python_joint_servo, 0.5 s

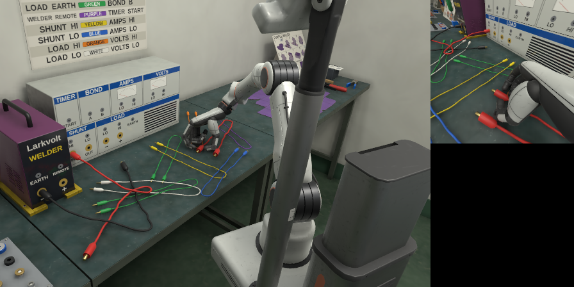R joints 16 34 88 19 90 -107, 598 28 -1, -39 27 -88, 57 82 0, 15, tips 24 40 155, 25 92 157, 9 62 106, -14 57 94, -30 56 85. Torso joints 370. Base. Camera -485 591 717, 75 -44 -49, -47 -88 8
arm.servo_j([0.274, 0.602, 1.543, 0.331, 1.578, -1.876])
arm.gripper.move(0.015)
arm.move_thumb(0.024, 0.040, 0.155)
arm.move_index(0.025, 0.092, 0.157)
arm.move_middle(0.009, 0.062, 0.106)
arm.move_ring(-0.014, 0.057, 0.094)
arm.move_little(-0.030, 0.056, 0.085)
torso.move(0.370)
base.move(0.000, 0.000, 0.000)

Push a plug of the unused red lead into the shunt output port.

arm.servo_j([0.276, 0.603, 1.543, 0.328, 1.579, -1.878])
arm.gripper.move(0.012)
arm.move_thumb(0.024, 0.039, 0.155)
arm.move_index(0.026, 0.082, 0.157)
arm.move_middle(0.009, 0.062, 0.105)
